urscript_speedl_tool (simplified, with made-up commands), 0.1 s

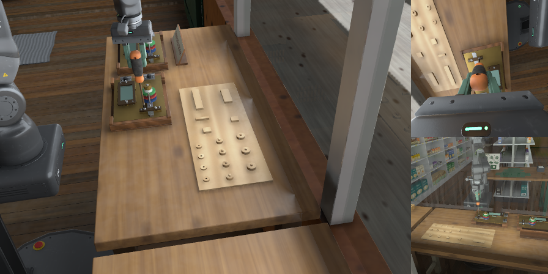R -231 614 1168, 1 100 0, -100 1 -2, 31. Base. Camera 815, -3 61 79, 100 4 0

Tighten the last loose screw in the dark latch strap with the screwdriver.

speedl(in_tool([0.001, -0.004, 0.010, -0.07, 0.00, 2.16]), a=5)
rq_move(255)
set_base([0.000, 0.000, 0.00])
